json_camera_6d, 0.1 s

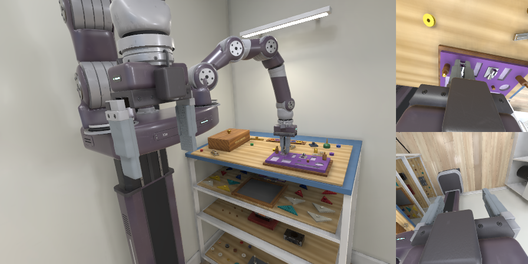R -50 31 279, 11 97 23, -64 25 -72, 94. L 432 86 951, 10 97 23, 76 7 -65, 11. Base. Camera 405, -11 -97 -23
{"right": {"position": [-0.050, 0.031, 0.279], "rotation": [0.758, 0.075, -0.649, -0.644, 0.246, -0.724], "gripper": 0.094}, "left": {"position": [0.432, 0.086, 0.951], "rotation": [0.644, -0.238, 0.727, 0.758, 0.073, -0.648], "gripper": 0.011}, "base": [0.000, 0.000, 0.000]}

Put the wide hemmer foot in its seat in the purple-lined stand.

{"right": {"position": [-0.050, 0.031, 0.278], "rotation": [0.757, 0.074, -0.649, -0.644, 0.247, -0.724], "gripper": 0.094}, "left": {"position": [0.432, 0.089, 0.952], "rotation": [0.644, -0.239, 0.727, 0.758, 0.073, -0.648], "gripper": 0.007}, "base": [0.000, 0.000, 0.000]}
